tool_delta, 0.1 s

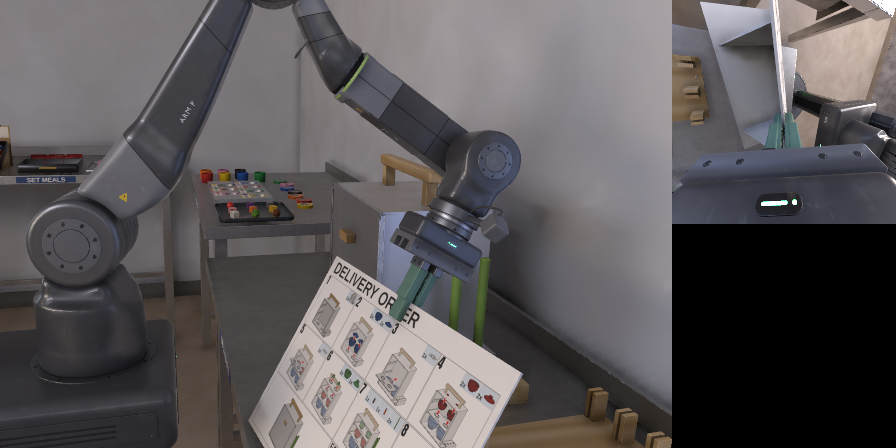R 94 296 722, -45 87 -22, -78 -50 -38, 3. Base. Camera 1306, 1 24 97, 100 -3 0

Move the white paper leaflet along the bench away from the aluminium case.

R500504493500500500497 B500500500
